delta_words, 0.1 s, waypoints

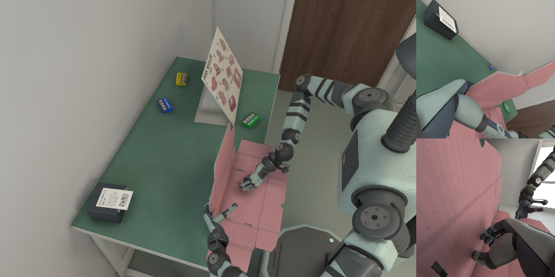R 143 1034 652, -65 73 24, -39 -4 -92, 25, tips 13 20 104, 17 56 105, 3 59 105, -10 59 103. L 48 904 499, 53 -16 83, 73 -40 -54, 81, tips 13 11 103, 18 -87 105, 4 -90 105, -10 -93 101. Base. Camera 1830, 0 76 65, 100 0 0

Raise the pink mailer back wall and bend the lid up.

R right 2 down 12 away 2 tipaway 1 tipright 2 open 7t500500500i505514502m500500500r500500500 L right 66 down 20 near 22 tipaway 4 cw 3 tipleft 18t500500500i499497499m499501500r500506502 B500500500
